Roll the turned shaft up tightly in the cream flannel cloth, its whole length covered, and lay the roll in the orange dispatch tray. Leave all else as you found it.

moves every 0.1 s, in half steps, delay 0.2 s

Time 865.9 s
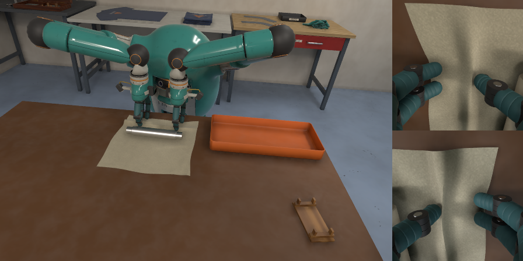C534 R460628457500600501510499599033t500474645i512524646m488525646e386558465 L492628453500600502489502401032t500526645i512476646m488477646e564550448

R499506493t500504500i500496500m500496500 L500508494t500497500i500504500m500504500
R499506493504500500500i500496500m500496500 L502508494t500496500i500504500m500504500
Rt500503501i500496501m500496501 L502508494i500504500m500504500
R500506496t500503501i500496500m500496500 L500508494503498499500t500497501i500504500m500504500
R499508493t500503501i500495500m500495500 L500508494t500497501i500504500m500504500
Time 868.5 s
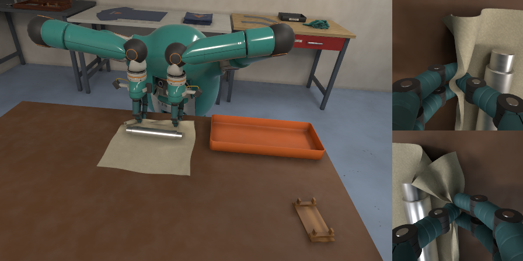C534 R459621449500600501510499600000t500493647i512504648m488504647e386557465 L491622445500600501490501401000t500506647i512496647m488497648e564549449

R495496450 L495496450
R495500450 L495500450e487504495
R495502450e509504493 L495502450
R496502453e511500494 L496502453m500522488
R496504457 L495504459
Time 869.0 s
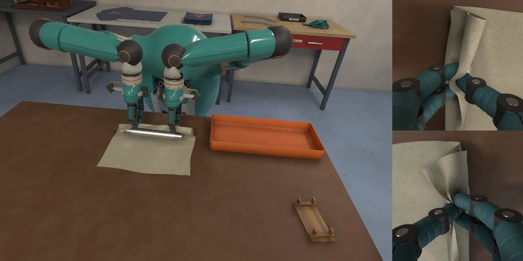C534 R458619437500600501510499599000t500493647i512504648m488504647e388558464 L490620433500600501490501401000t500506647i512496647m488497648e562551447

R496502464t500527484m500479489 L497506466t500474484
R497502475t500519489i500485491m500486492 L497504475t500482489i500514492m500514492
R499502482t500503495i500500496m500500497 L499504482t500497496i500500497m500500497
R499502487t500492498i500509498m500510499 L498500484t500508499i500490499m500489499
R499496487498500499500t500490500i500511499m500511500 L499496487498500499500t500511500i500488500m500488500
